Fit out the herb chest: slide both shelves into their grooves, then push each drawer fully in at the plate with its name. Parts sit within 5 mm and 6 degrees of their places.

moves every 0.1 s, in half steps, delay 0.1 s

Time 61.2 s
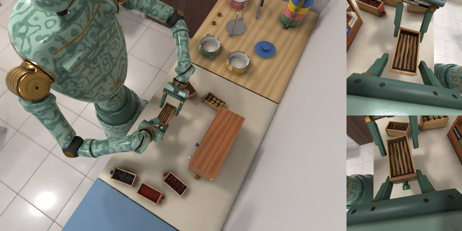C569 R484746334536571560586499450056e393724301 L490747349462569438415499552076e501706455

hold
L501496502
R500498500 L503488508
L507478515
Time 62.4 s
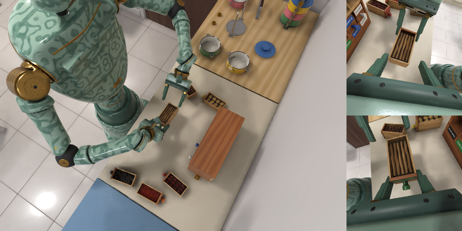C569 R485746334540571558583498444056e392717291 L493739357466568435411499546076e502702464

R499498498e511446450
R508502499500512500500e506464468 L504504518500488500496
R520506504501530497500e496496495 L514514550498470501500
R527506510501544497500e490520516 L523522577496456499500
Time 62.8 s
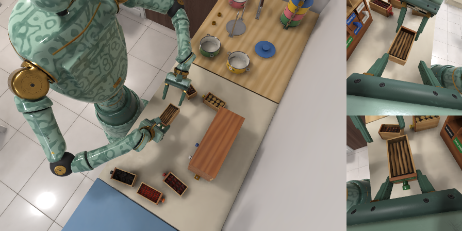C569 R487747334544571555579498439056e394707281 L494740359470568433409499541072e501701466

R531506511501550497500e491534530 L524530585496450499500
R533506510501552496500 L523534583496448499500
R533508506501554496500 L522536581494448500500
R533508506501554496500 L523536583494448500500
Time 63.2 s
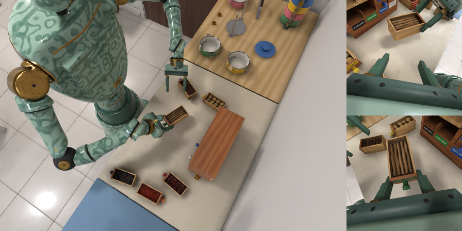C569 R494749336562570536552498415056e393713287 L500747377497566425400500504072e491698487

R532508506501554496500 L524536585496448499500
R529508505501556496500 L523538583496450499500
R528508503501556496500 L522540581496450499500
R528508503501554497500 L519536570497458499500
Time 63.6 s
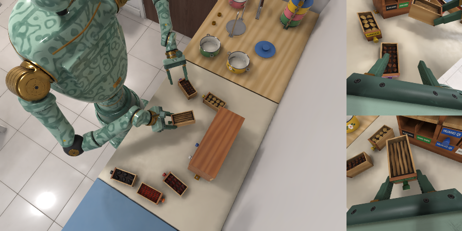C569 R501751338574567509514498401056e394725303 L505755395525563427406499466072e476697501

R527510504501554497500 L514530550500470500500
R528510501501556497500 L510520530500482500500
R532512500499556498500
R534510495499550498500
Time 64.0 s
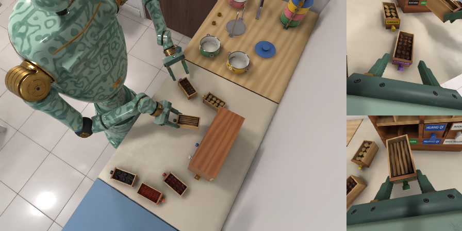C569 R507753338573566481475500403056e398731325 L507760404539563432414498449072e461701505

R534508493501542497500e548490558 L502500499
R529504493501530497500e544486524
R517502494500516500500e528490503
R507498496e513494496
